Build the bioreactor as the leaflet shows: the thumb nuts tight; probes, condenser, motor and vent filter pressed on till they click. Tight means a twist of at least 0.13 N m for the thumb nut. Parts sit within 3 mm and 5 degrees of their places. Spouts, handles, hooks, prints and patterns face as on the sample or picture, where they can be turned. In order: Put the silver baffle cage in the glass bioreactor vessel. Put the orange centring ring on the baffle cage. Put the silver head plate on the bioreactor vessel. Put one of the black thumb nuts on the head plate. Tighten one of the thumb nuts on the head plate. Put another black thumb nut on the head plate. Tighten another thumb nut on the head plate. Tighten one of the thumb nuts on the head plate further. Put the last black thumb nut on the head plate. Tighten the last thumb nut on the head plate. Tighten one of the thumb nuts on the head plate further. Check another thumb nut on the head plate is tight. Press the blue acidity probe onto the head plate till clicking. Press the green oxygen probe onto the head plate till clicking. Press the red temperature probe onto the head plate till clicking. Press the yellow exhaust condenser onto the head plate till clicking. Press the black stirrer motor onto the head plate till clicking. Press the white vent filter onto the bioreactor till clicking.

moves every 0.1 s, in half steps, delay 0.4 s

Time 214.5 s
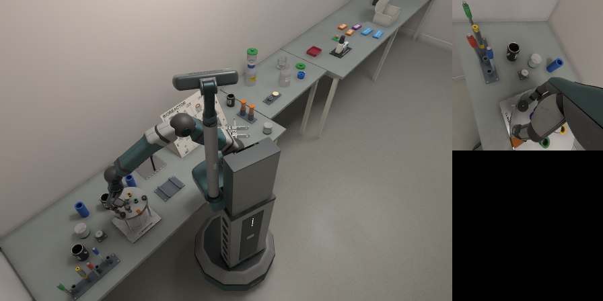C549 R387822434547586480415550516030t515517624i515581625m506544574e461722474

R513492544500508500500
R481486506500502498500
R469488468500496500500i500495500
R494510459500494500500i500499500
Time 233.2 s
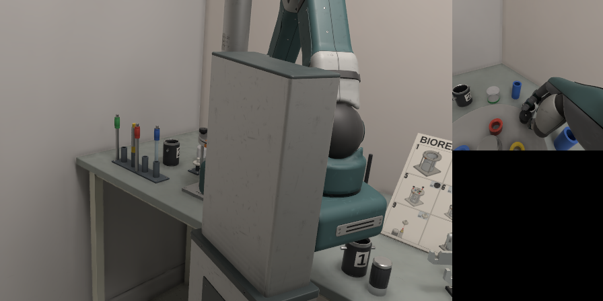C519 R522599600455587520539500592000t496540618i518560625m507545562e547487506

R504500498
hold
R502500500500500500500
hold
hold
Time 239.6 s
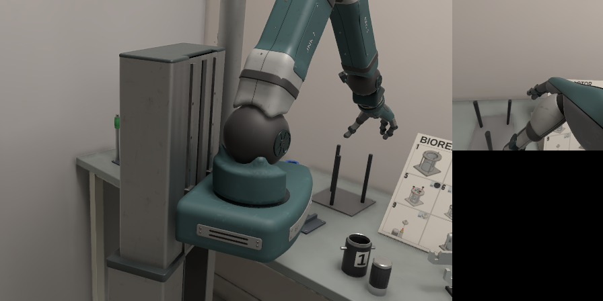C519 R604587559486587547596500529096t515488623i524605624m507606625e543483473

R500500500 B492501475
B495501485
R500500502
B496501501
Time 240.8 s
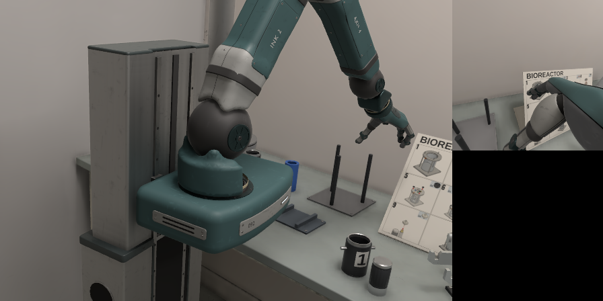C519 R608587547495587549600500510096t515488623i524605624m507606625e531483474

R500500500 B433497545
B430497545
B428496546
R498498500 B428496547
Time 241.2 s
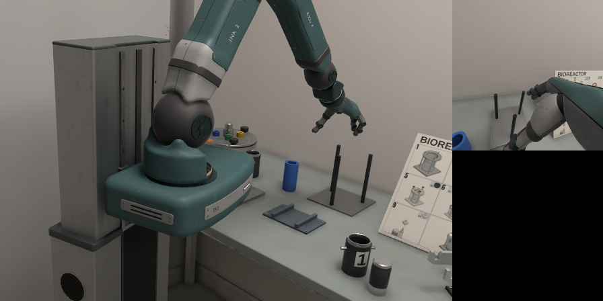C519 R580586568491587549598500519096t515488623i524605624m507606625e511483488

B429496544
B431497541
B433497540
B438497538
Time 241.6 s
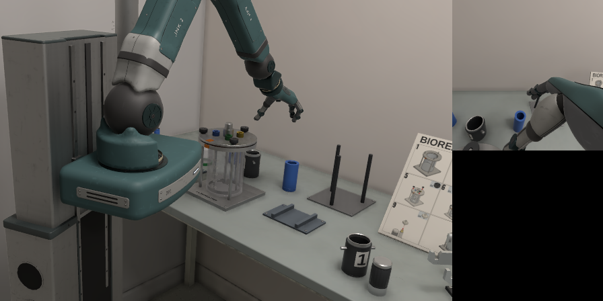C519 R544587589485587547595500530096t515488623i524605624m507606625e480483505

B443497535
B449498529
B455498525
B463498521
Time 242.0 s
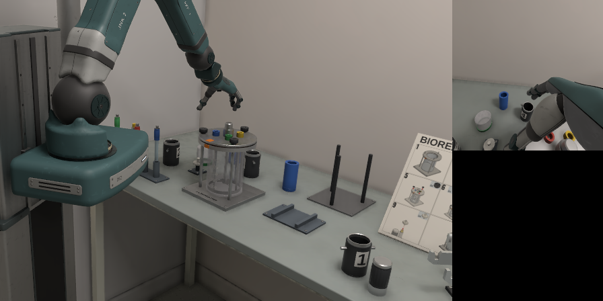C519 R495586611478587545590500544096t515488623i524605624m507606625e448483517

B472499516
R504500498 B481499509
B490499505
hold
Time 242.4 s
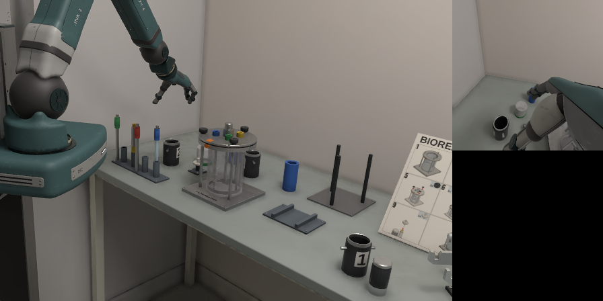C519 R464586621475587543586500551096t515488623i524605624m507606625e423483523

hold
hold
R498500500
hold
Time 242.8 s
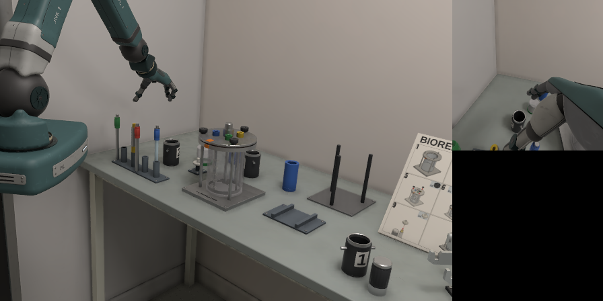C519 R447586624473587541584500555096t515488623i524605624m507606625e413483525

hold
hold
R500496498498496498500t500510501i500494501m500494500
R503494494495492493500t500516501i500488501m500488500
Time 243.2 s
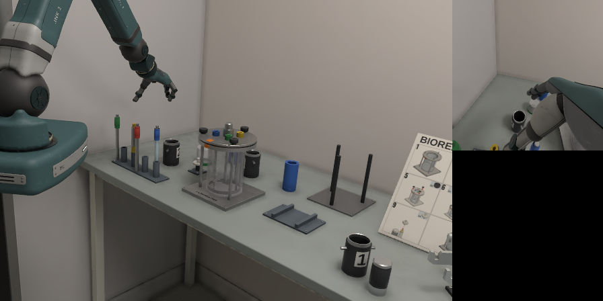C519 R447586625473587541584500555096t515488623i524605624m507606625e413483525

R505496492493490491500i500489500m500488500
R507500491493490491500t500512500i500493499m500488500
R507502491493490491500t500513500i500492499m500488500
R507502491493490491500t500514500i500489500m500488500
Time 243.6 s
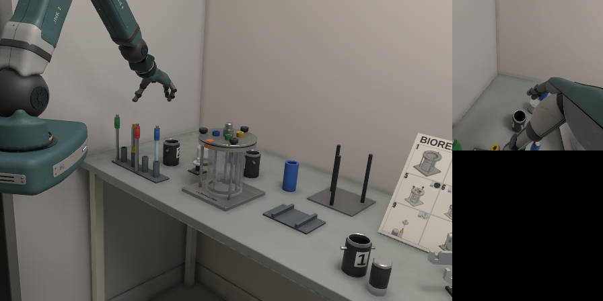C519 R446586624473587541583500556096t515490624i524604625m507605625e413483525

R505502490491490491500t500513500i500488500m500488500
R505504490491490491500t500510500i500488500m500488500
R505506490493490491500t500509500i500488500m500488500
R507506491493490491500t500507500i500488500m500489500
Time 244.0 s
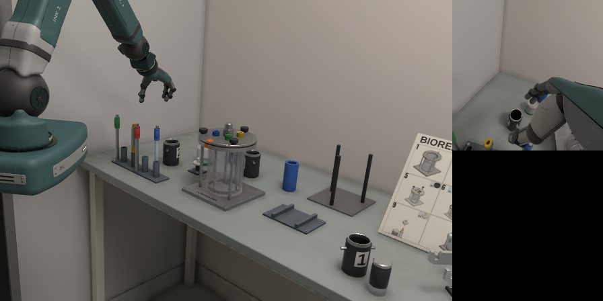C519 R448586623476591535579498561071t515506624i524592625m507591625e413482524

R505506490491488491500t500503499i500498499m500498499
R505506492491488491500t501516495i499492498m500492497
R505506492493490491500t500503499i500497499m500497499
R505506492493490491500t501514496i499490498m500491498
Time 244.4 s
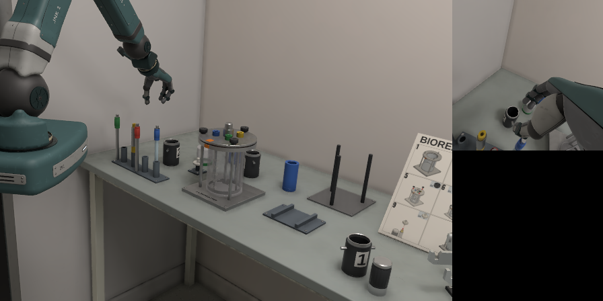C519 R449587620480594527573496568037t515522624i524575626m506574625e413482524

R505506490493488491500t500493502i501500501m500501502
R505506492493488491500t500504500i500499500m500498500
R505508492493490493500t499491503i501504502m500504502
R505508492493490493500
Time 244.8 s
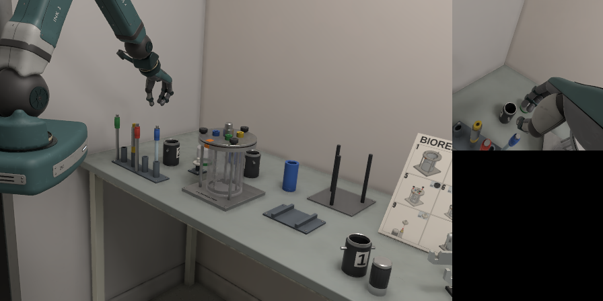C519 R450589619484597520567495574017t516534622i523566624m506566623e414482524

R505508492493488491500
R505506492493488491500
R505508492491488493500
R505508492491488493500
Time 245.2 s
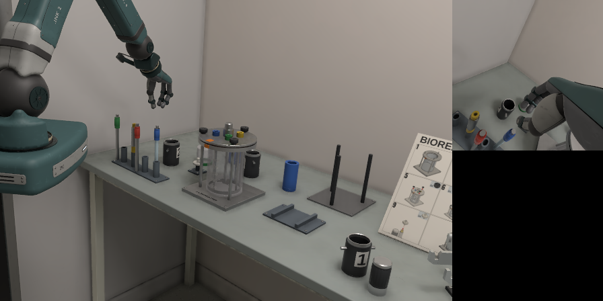C519 R452590617489598514561496579016t515533623i523565625m507564624e414483524

R503508492493488493500
R503508494495488493500
R502510496495490493500
R502508498494490495500
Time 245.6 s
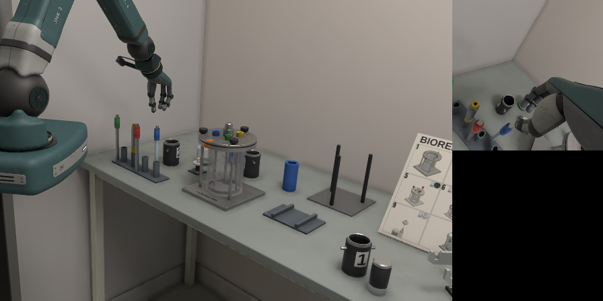C519 R453592615494600507553497584025t515527624i524567626m507567625e415483525

hold
hold
R500500498500500500500
hold
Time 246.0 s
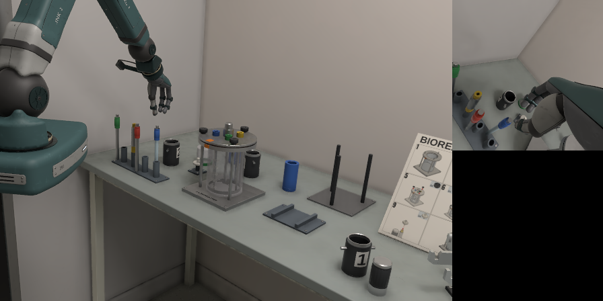C519 R454594613499600502546499589025t515527624i524567626m507567625e415483526

hold
hold
hold
R500500498
hold
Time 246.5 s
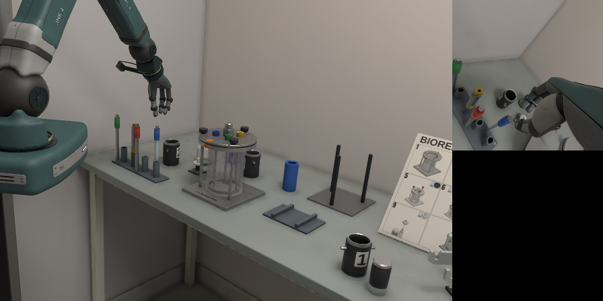C519 R454594613500600500544500590025t515527624i524567626m507567625e416484526

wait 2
R498512502
R498526502
R496540502500498500500
R496544504
R496544504
R496538504
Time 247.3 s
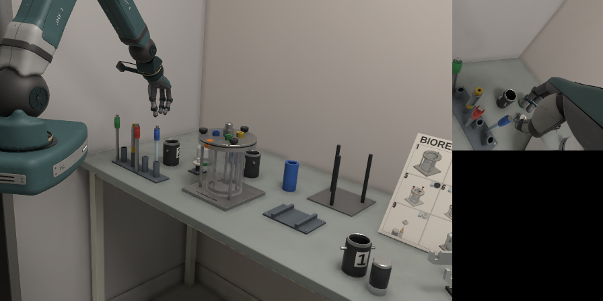C519 R454595613500600501544499590025t515527624i524567626m507567625e416484526

R496534502
R496526500
R498514500500498500500
hold
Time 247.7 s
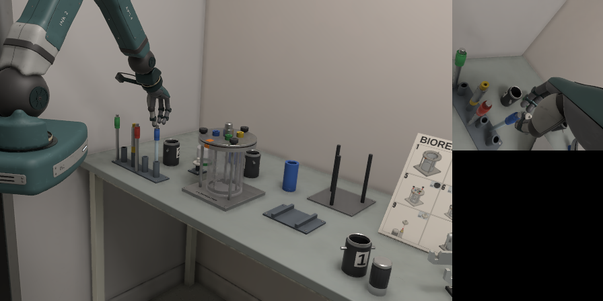C519 R453603614500600500543500590025t515527624i524567626m507567625e418487532

hold
hold
Rt500506500i500494500m500495500
hold
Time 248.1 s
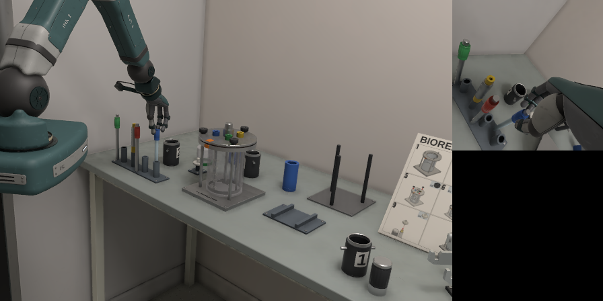C519 R452610614500600500543500590025t515527624i524567626m507567625e419490535

Rt500506500i500493500m500495500
Rt500505500i500493500m500495500
Rt500504500i500493500m500495500
Rt501500500i500499499m500494500
Rt501506498i499496498m500498499
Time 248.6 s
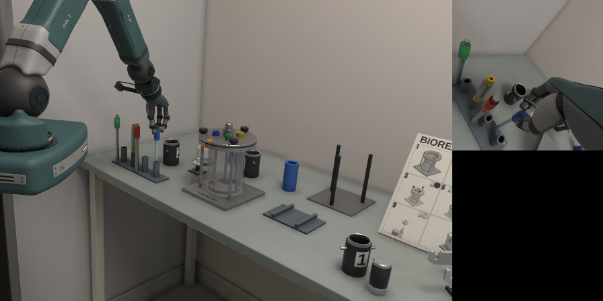C519 R452610614500600500542500591015t515532624i524562626m507563625e419490535

Rt502515495i498494497m499496497
Rt502520493i498491497m499494496
hold
Ri498490497m500493497
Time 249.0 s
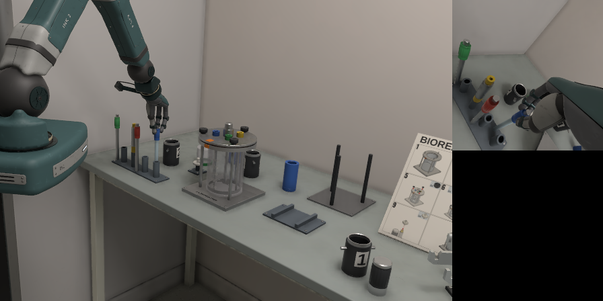C519 R452610614500600500542500591011t515532625i525558626m507559626e419490535

hold
Ri498489496
Rt501518494m500492496
hold
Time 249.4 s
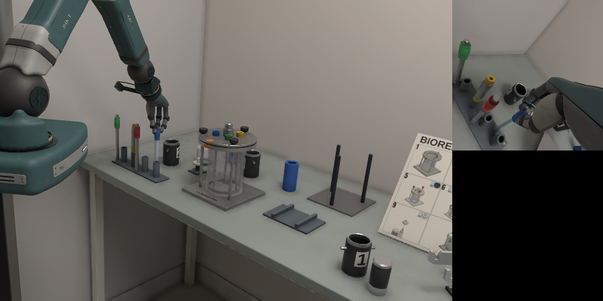C519 R452610614500600500542500591009t515535624i524558626m506559625e419490535

R500490500t502519493
R500472500
R500448500
R498426498
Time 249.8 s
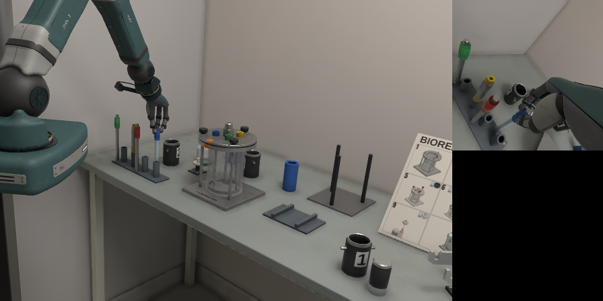C519 R452610614500600500542500591009t515535624i525557626m507559625e419490535

R505410494500502500500
R517404490500504500500
R532406481500508500500
R547412471500512500500
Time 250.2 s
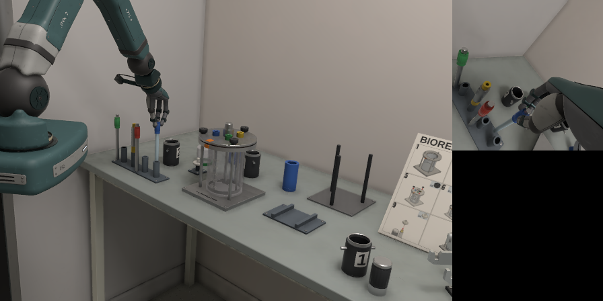C519 R452602614500600500542500591008t515535624i525557626m507559625e418487532

R560416464500514500500
R567422461500516500500
R573428459500516500500
R575434456498518500500
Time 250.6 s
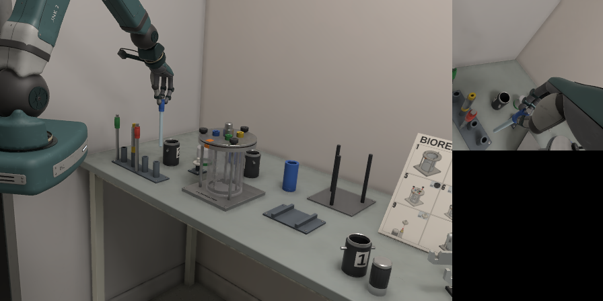C519 R457583611500600501546499589008t515535624i525557626m507559625e414481520

R580438452498518500500
R582440450500518500500
R584444451500520500500
R584452449500520500500
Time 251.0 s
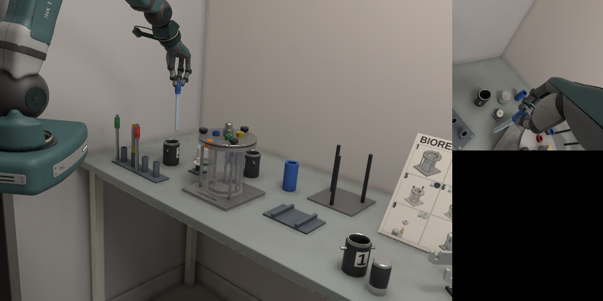C519 R471566604500600501556499583008t515535624i525557626m507559625e412478511

R580466450500518500500
R569480457500514500500
R552502469500510500500
R528526481
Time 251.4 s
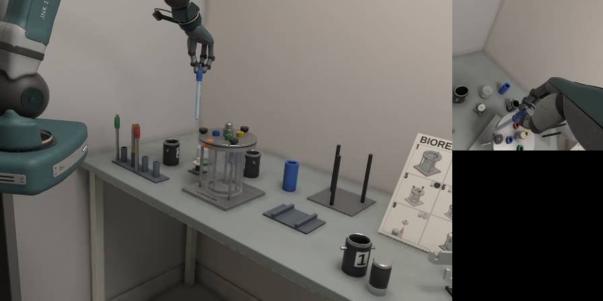C519 R485555595500600501566499575008t515535624i525557626m507559625e413477507

R513540489500502498500
R505540494
R500528498
R500514500
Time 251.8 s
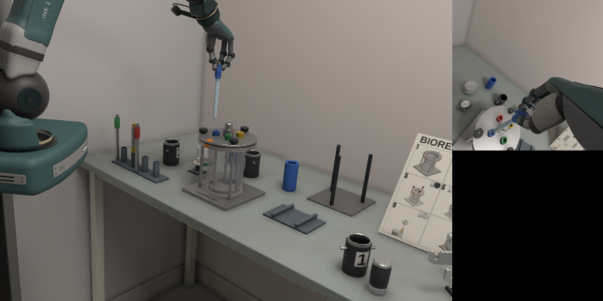C519 R500552587500600501574500567008t515535624i525557626m507559625e417477507

hold
hold
hold
R498502498502502500500
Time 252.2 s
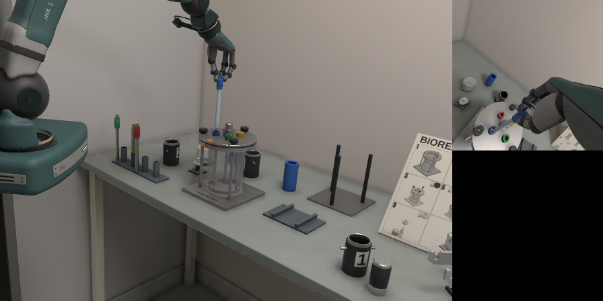C519 R501559586501600501575499566008t515535624i525557626m507559625e419478508

R496504498504504500500
R496504496504504500500t504519493
R498504498504504500500
R500508498
R500512500
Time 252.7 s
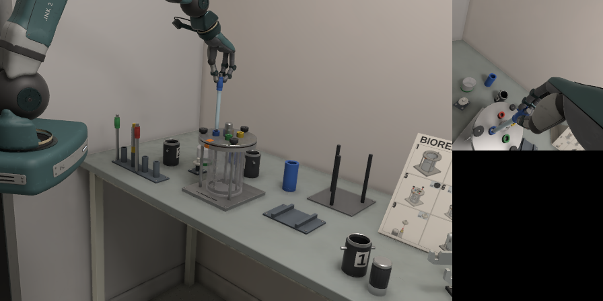C519 R500560586501600501575499566008t515535624i525557626m507559625e419478508

R500510500
hold
hold
hold
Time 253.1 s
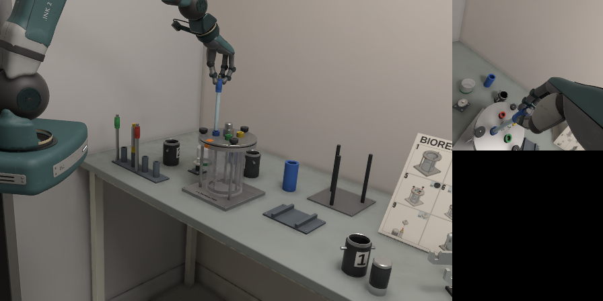C519 R500561586501600504577497564008t515535624i525557626m507559625e418478507

R500516500t503523491i496488495m499490495
R500532500t503525490i496486495m499489495
R500546500
R500550498
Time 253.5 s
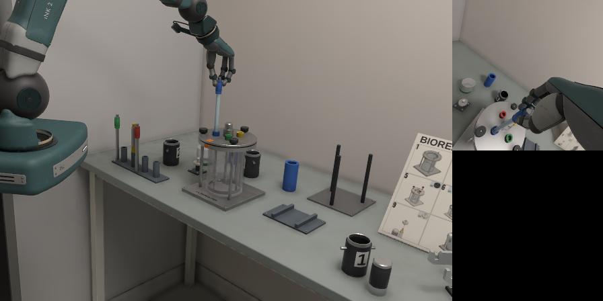C519 R500562586501600504577497564008t515535624i525557626m507559625e419478508

R500552498i497486494
R500552500
R498554500
R498556500
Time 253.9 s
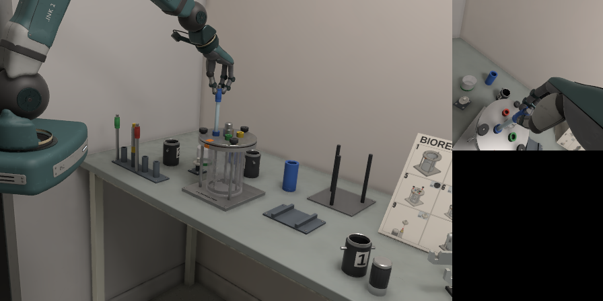C519 R500569586500600503577497564008t515535624i524558626m506559625e420479509

R500562500
R500558500
R498548498
R498536498
